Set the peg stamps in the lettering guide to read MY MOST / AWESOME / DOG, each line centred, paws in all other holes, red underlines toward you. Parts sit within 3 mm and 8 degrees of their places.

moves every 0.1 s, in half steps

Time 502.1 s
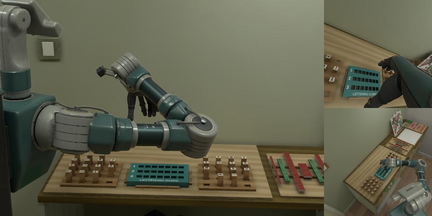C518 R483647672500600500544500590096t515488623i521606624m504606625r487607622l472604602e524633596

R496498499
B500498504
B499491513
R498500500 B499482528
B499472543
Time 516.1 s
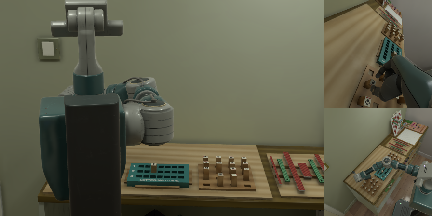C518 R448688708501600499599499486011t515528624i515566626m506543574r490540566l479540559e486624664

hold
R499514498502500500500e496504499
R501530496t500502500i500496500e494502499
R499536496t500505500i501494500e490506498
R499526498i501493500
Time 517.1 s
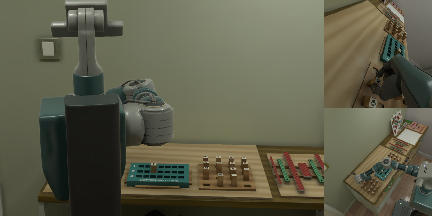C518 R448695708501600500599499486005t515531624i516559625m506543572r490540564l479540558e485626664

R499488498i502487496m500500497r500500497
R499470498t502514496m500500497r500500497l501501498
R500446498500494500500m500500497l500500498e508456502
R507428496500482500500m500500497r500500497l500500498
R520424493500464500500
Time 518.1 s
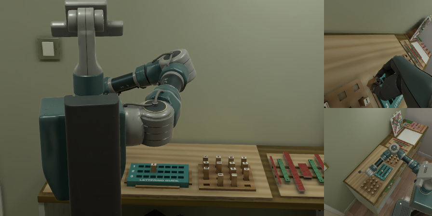C518 R467677704500600500582500557005t515532624i516559626m507544564r490541557l478541552e513602661

R604500473499408498500m500501498r500501499l500501499
R602500470500408498500
R596500473500414500500
R585506474500424500500
R567512480500438500500e608538410
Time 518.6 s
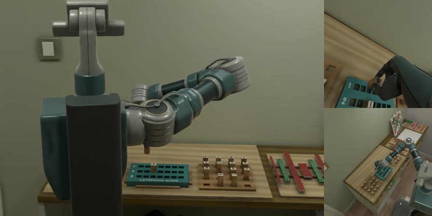C518 R491679698501600500524500597005t515532624i516559626m507545563r490542556l478542551e552602641

R547522485500456498500e573544434
R529520493500474498500
R511512497
hold
R499500498500500500500
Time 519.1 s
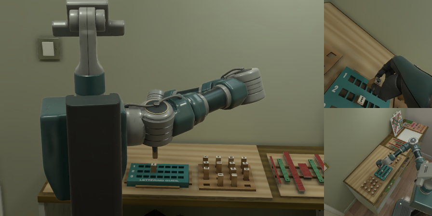C518 R496682697501600501508499600005t515532624i516559626m507545563r490542556l478542551e562608632

hold
hold
R497512495503500503500
R495526495507500504500
R497540495
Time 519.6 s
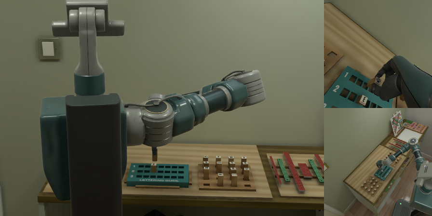C518 R495685696499600504507497600005t515532624i516559626m507545563r490542556l478542551e563610632

R497542497
R499538498
R499532498
R499526498
R499522498
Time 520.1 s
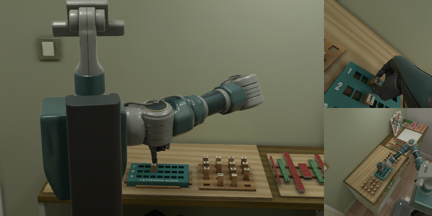C518 R495694696499600504507496600005t515532624i516559626m507545563r490542556l478542551e561613634

R499514498
hold
hold
hold
R499500498t501507499i501493498
R498502500t500499500i500499500
